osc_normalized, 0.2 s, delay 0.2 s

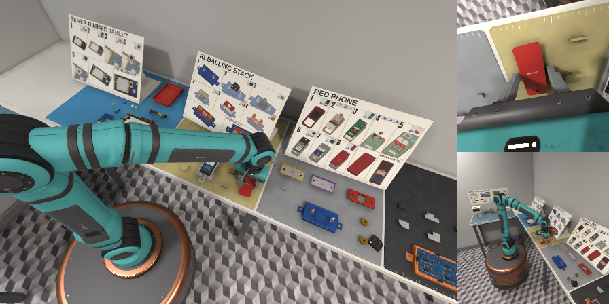R 492 -307 21, 0 0 -100, -26 96 0, 57. Camera 108 -433 780, 49 29 -82, 58 -81 6

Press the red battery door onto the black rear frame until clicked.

[0.001, 0.001, 0.007, 0.000, 0.000, 0.000, 0.30]
